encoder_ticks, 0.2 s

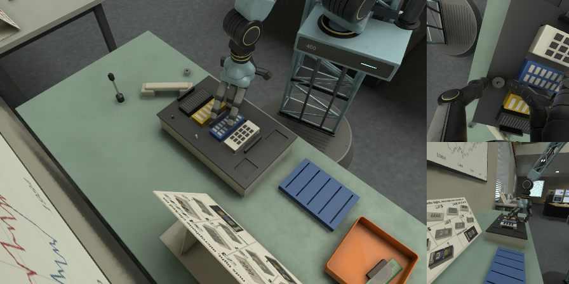R joints 22 18 -4 133 3 29 -29, 475 -196 106, 0 0 -100, 100 3 0, 36, tips 0 -31 176, 30 125 157, 0 29 179, -30 125 156. Torso joints 481. Base. Camera 1115 102 899, -46 -30 -84, -50 87 -3
2294,2252,2002,3558,2077,2383,1713,36,0,-31,176,30,125,157,0,29,179,-30,125,156,481,0,0,2048

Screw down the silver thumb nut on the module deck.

2364,2251,2076,3558,2042,2381,1459,36,0,-31,176,30,125,156,0,29,179,-30,125,156,481,0,0,2048
